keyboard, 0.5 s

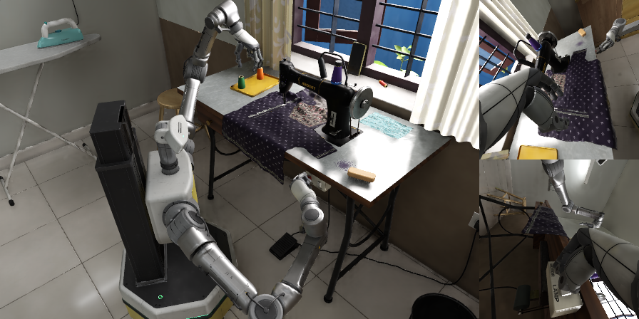R 216 916 1066, 48 28 83, -70 -45 56, 0, tips 23 48 87, 19 51 134, 6 47 80, -11 44 71. L 2 598 1471, -9 100 4, -93 -10 36, 50, tips 13 -18 134, 26 -83 135, 7 -84 135, -11 -43 71. Base. Camera 1607, -3 60 80, 100 5 0

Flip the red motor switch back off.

R> a57 s45
